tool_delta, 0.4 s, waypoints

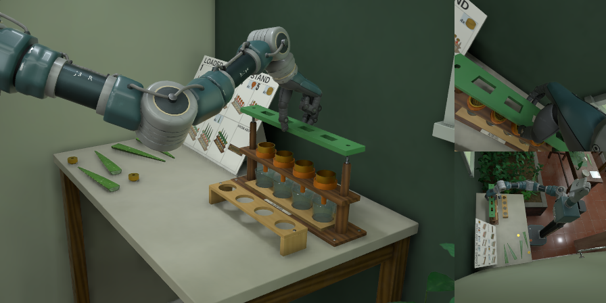R 169 377 1202, 0 100 0, 84 0 54, 50, tips 15 13 124, 24 78 125, 7 78 125, -10 43 56, -22 41 51. Base. Camera 595, 0 35 94, 100 -1 0

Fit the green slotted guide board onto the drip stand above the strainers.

R499500506500501499485t502528495i499486498m499486497r500500500l501499500 B500500500
